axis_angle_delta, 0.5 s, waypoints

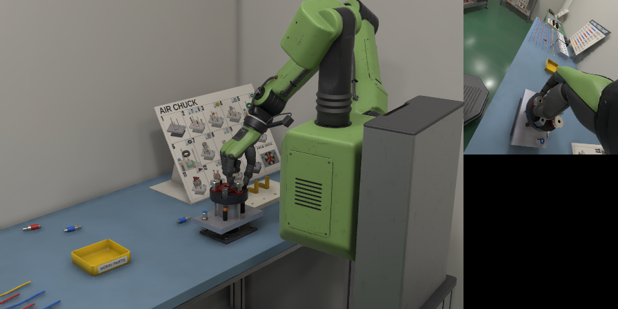R 425 -222 150, -1 0 -100, 35 94 0, 13, tips 15 28 124, 15 67 126, 7 45 69, -10 42 61. Base. Camera -526 1095 778, 56 -76 -32, -80 -59 0

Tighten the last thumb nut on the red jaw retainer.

position: 0.0 0.0 0.0; gripper: 0.4; thumb: -1.7 0.6 -0.1; index: 1.6 -0.7 -0.1; middle: 0.0 0.0 -0.1; ring: 0.0 0.0 0.0
base: 0.0 0.0 0.0
